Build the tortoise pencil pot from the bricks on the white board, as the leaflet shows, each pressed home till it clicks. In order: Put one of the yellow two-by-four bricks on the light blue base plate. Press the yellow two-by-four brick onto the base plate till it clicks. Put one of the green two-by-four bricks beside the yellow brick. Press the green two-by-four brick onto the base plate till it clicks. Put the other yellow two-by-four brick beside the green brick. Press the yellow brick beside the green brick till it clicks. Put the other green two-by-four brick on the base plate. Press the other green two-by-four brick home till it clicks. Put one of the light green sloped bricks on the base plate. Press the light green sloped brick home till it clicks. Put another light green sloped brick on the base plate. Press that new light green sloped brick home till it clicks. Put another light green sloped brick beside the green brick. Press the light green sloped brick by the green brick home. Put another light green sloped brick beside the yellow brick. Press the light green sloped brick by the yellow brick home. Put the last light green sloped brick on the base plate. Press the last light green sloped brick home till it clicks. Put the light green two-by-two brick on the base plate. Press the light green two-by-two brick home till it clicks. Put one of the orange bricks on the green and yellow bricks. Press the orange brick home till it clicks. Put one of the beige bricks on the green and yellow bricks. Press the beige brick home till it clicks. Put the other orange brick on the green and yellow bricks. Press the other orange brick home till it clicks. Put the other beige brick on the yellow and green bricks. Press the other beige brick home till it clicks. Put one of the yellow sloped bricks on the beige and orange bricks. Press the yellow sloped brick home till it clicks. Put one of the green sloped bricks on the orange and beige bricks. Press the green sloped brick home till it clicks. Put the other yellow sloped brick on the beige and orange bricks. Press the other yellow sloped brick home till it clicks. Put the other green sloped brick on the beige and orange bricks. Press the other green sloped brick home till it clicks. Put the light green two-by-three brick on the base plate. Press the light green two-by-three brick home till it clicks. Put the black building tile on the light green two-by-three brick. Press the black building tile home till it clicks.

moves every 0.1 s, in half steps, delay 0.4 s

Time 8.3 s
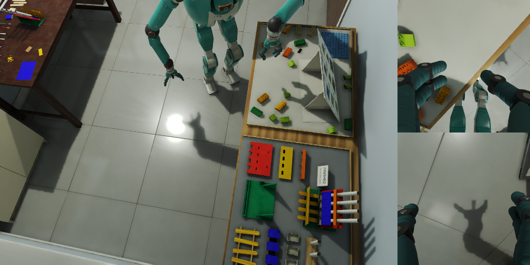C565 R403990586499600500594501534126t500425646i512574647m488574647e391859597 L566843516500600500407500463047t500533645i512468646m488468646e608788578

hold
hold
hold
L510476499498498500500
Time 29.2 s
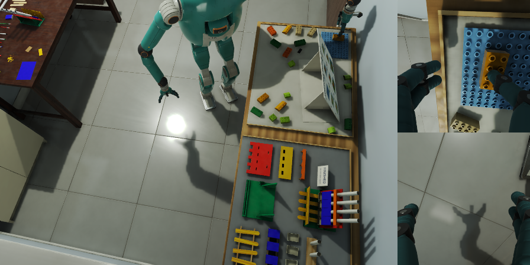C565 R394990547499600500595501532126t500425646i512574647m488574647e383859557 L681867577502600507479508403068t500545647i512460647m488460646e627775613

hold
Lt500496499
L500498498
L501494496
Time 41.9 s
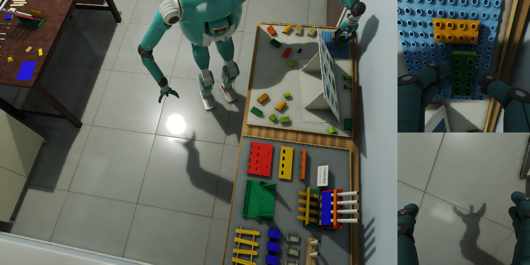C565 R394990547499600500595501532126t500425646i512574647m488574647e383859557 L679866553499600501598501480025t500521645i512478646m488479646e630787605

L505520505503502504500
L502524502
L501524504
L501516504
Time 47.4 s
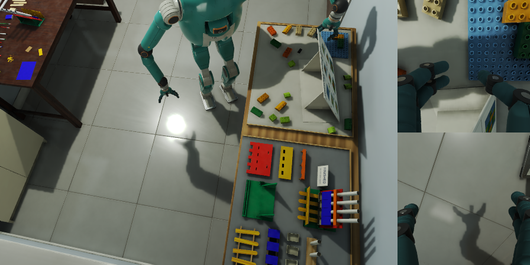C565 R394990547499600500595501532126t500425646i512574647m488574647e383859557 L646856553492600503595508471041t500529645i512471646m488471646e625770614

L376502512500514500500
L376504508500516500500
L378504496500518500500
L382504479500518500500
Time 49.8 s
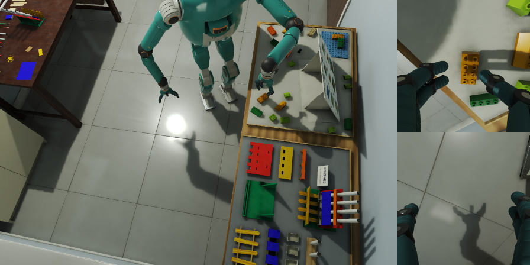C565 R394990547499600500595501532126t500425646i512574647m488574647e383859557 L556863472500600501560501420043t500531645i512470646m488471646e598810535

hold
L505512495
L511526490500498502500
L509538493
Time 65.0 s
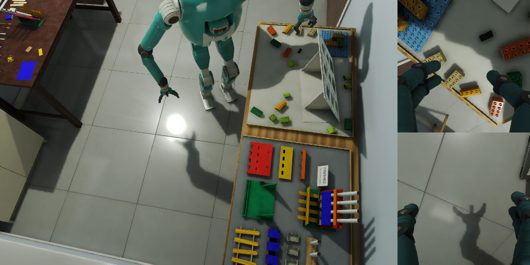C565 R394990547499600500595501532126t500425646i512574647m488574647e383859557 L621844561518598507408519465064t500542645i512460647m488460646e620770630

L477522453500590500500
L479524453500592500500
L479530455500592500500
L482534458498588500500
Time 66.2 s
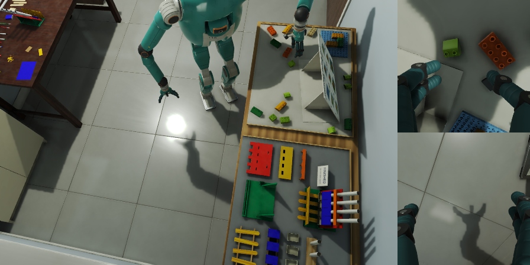C565 R394990547499600500595501532126t500425646i512574647m488574647e383859557 L608861536502598481490519598064t500542645i512460647m488460646e626772613

B499501501
B497503510
B492506527
B486510545
L501500504498500500500 B482514556
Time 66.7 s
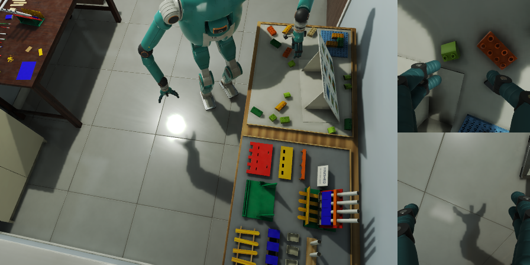C565 R394990547499600500595501532126t500425646i512574647m488574647e383859557 L607862536501598481495519598064t500542645i512460647m488460646e626772612

B481515560
B483513556
B487510544
B492506527
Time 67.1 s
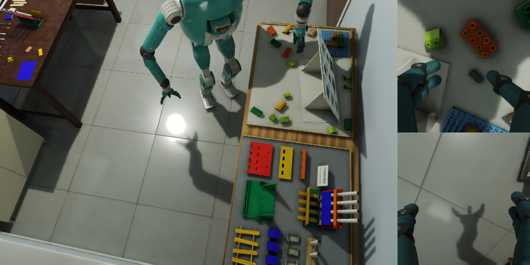C565 R399990543499600500592501539126t500425646i512574647m488574647e387859554 L613862548502598482488519598064t500542645i512460647m488460646e626772626

hold
hold
hold
hold
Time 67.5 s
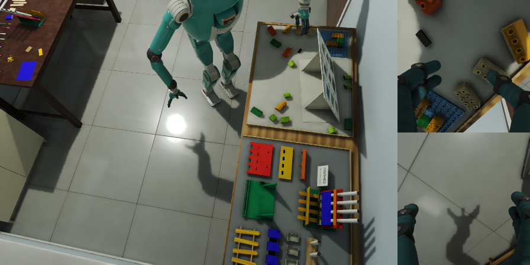C565 R412990539499600500585501553126t500425646i512574647m488574647e398859547 L622862578505598481472520594064t500542645i512460647m488460646e622772657

hold
L483500494502484500500t500498500i500503500m500503500
L464500487502464502500t500489500i500510500m500511500
L449498481505442503500t500492499i500506499m500506499
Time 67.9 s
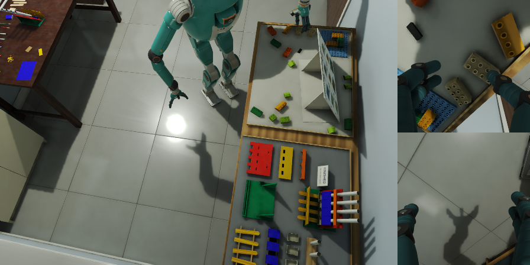C565 R413990538499600500584501554126t500425646i512574647m488574647e399859546 L622862581505598481471519594064t500542645i512460647m488460646e621772660

L444496480507426505500t500498500i500502500m500502500
L444496480505418505500t500498500i500501500m500501500
L449496481505416505500t500486497i500511498m500511498
L451496483503416508500t500497500i500503500m500503500
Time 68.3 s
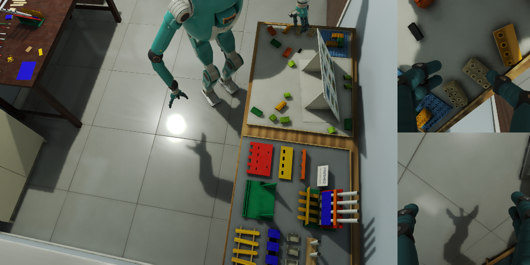C565 R413990538499600500584501554126t500425646i512574647m488574647e399859546 L618862580507598483459518590059t500539645i512463647m488463647e622772658

L453496483503414508500t500492499i500507499m500507499e514502443
L455498482501414510500t500504502i500498501m500498501e508500444
L455500482499414510500
L453502485499416508500t500504501
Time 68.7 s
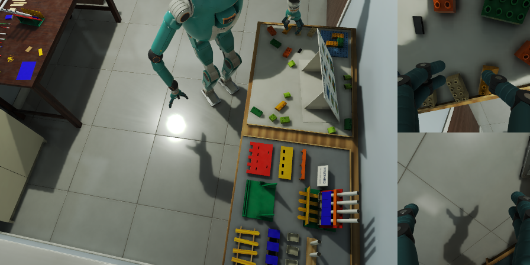C565 R413990538499600500584501554126t500425646i512574647m488574647e399859546 L607861576511599493417513554046t500532645i512468646m488468646e627775645

L451502483499418508500
L451506483497424509500
L453510485497434507500e503506463
L462514487497450505500
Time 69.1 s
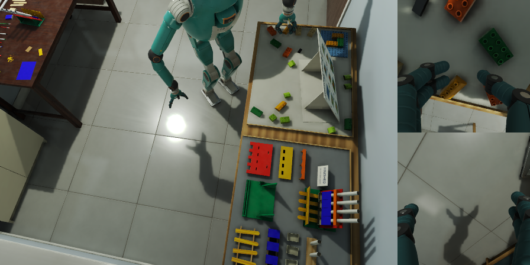C565 R413990538499600500584501554126t500425646i512574647m488574647e400859546 L597860573507600500400507494040t500529645i512471646m488472646e629776633

L472514490498468502500
L485510494498484500500
L496504499498494500500
hold
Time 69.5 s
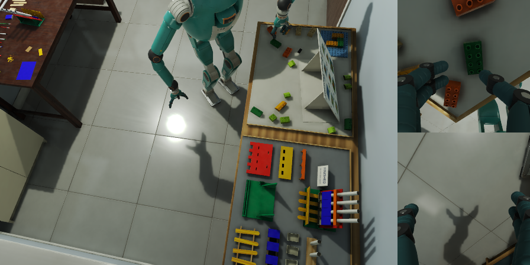C565 R413990538499600500584501554126t500425646i512574647m488574647e399859546 L586861570501600501418501443043t500531646i512471647m488471646e630778624

hold
L502516498
L502530498502502500500
L502540498
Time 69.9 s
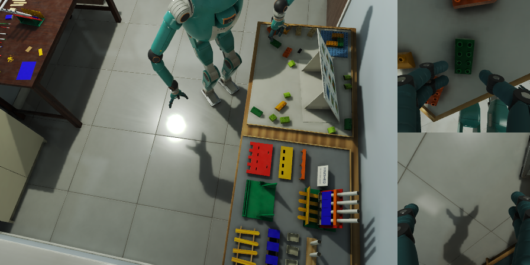C565 R413990538499600500584501554126t500425646i512574647m488574647e399859546 L583863568500600500428500431043t500531646i512471647m488471646e630779621

L502540498500502500500
L502534500
L500524500
L500512500
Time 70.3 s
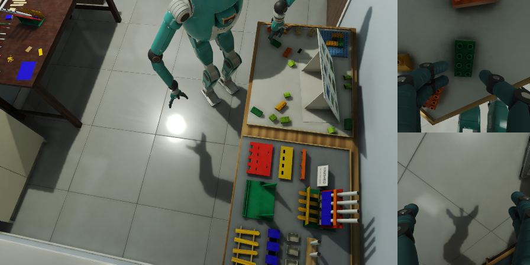C565 R413990538499600500584501554126t500425646i512574647m488574647e399859546 L583867568500600500428500431043t500531646i512471647m488471646e630781620

hold
hold
Lt500496500i500504500m500503500
Lt500495500i500505500m500504500
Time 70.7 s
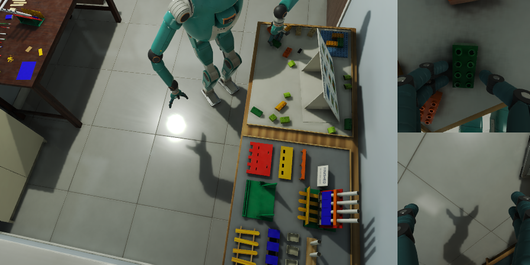C565 R413990538499600500584501554126t500425646i512574647m488574647e399859546 L583874568500600500427500432043t500531646i512471647m488471646e631785618

Lt500495500i500505500
Lt500495500i500505500m500504500
Lt500495500i500505500m500504500
Lt500495500i500505500m500504500
Lt500499500i500501500m500504500
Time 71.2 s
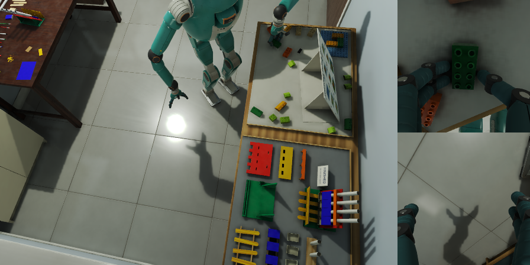C565 R413990538499600500584501554126t500425646i512574647m488574647e399859546 L583874568500600500427500432036t500527646i512474647m488473646e631786618

Lt500498499m500500501
Lt500487495i500510497m500508498
Lt500474489i500520493m500517494
L500496500500498500500t500468484i500526489m500525490
L506476501500492500500i500526489m500525490
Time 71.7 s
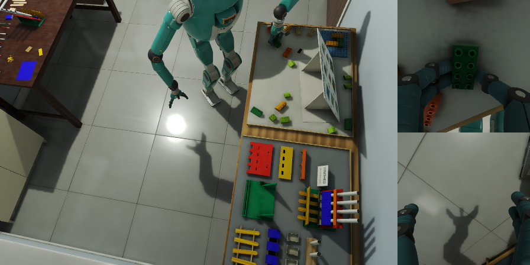C565 R413990538499600500584501554126t500425646i512574647m488574647e399859546 L583874568500600500427500431029t500523646i512477647m488477646e631786618

L516456500500484500500i500527489
L546446499500464500500
L580446496500442500500e498460565
L600458495500426500500e495468563
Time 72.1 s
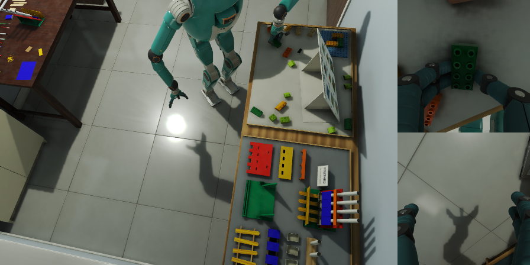C565 R413990538499600500584501554126t500425646i512574647m488574647e399859546 L583874568500600500427500431025t500520645i512478647m488478646e631786618

L607472496500418502500e493480552
L605484497500414500500e496490539
L600488495500412500500e496492527
L596494496500412500500
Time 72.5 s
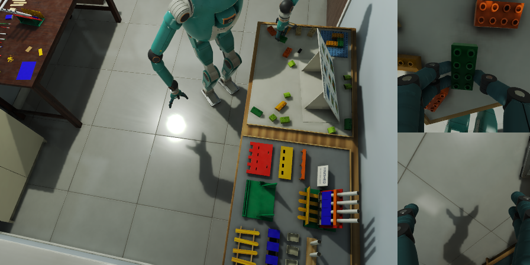C565 R413990538499600500584501554126t500425646i512574647m488574647e399859546 L593863567500600500448500415025t500520644i512478646m488478646e630779627

L596496496500414498500
L599498497500414498500
L601502497500414500500
L604508495500414500500
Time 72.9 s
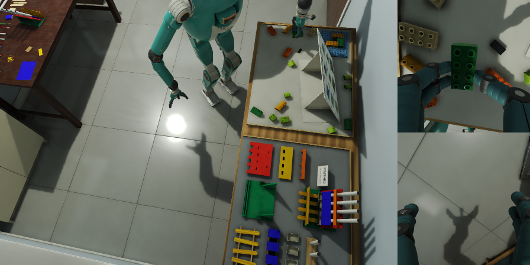C565 R413990538499600500584501554126t500425646i512574647m488574647e400859546 L615859566499600500509500400025t500520644i512478646m488478646e629776636

L608512494500416498500t500471485m500526489
L602516495500430498500e505512469
L589518497500444498500
L564520497500462498500
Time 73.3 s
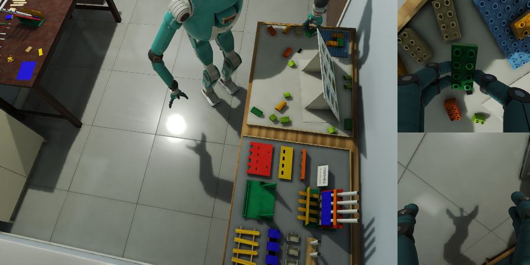C565 R413990538499600500584501554126t500425646i512574647m488574647e400859546 L636859566499600500567501426025t500520644i512478646m488478646e629777636

L542518500500478498500
L520512499
L506504499
hold
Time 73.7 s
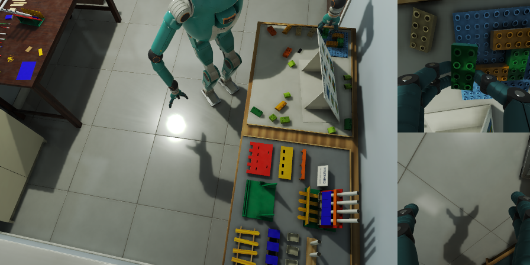C565 R413990538499600500584501554126t500425646i512574647m488574647e399859546 L658862564499600500595501470025t500520644i512478646m488478646e630780630

hold
L505500507503500504500
L510500513505500507500
L510508511
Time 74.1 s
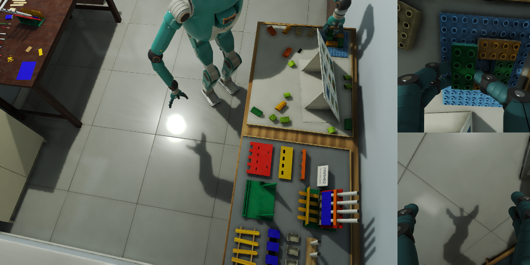C565 R413990538499600500584501554126t500425646i512574647m488574647e399859546 L663865564500600500598500480025t500520644i512478646m488478646e631782627

L503516504
L500522500
L502526498
L503524495
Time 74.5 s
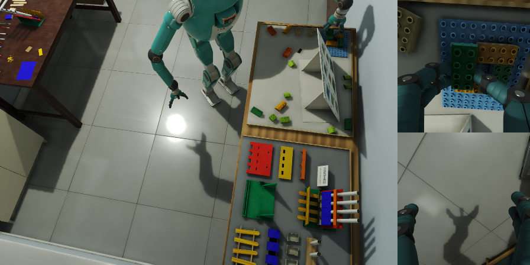C565 R413990538499600500584501554126t500425646i512574647m488574647e399859546 L665865566497600502598503480025t500520644i512478646m488478646e631783627

L503516495
L501508496
L500506498
L500506500
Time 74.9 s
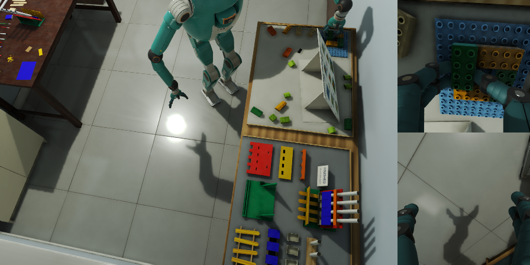C565 R413990538499600500584501554126t500425646i512574647m488574647e399859546 L665870566497600502598504480025t500520644i512478646m488478646e631785625

L500506502
L500506502
L500506500500500502500
Lt500471486
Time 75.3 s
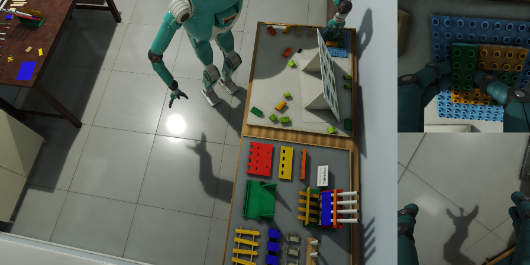C565 R413990538499600500584501554126t500425646i512574647m488574647e399859546 L665872565497600502598504480025t500520644i512478646m488478646e631786624

hold
hold
L500506500t500485494i500514495m500514495
Lt500500499i500501500m500501500
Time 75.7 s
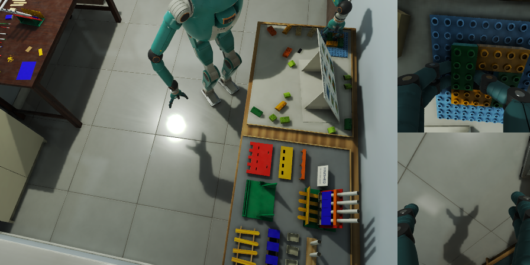C565 R413990538499600500584501554126t500425646i512574647m488574647e399859546 L665873565496600502598504480025t500520644i512478646m488478646e631787624

Lt500502500i500499500m500499500
L500504500t500502500i500497500m500497500
L496500501t500503500i500496500m500496500
L492492499t500508500i500492500m500492500
L490474499t500519500i500485500m500485500
L488460500t500519500
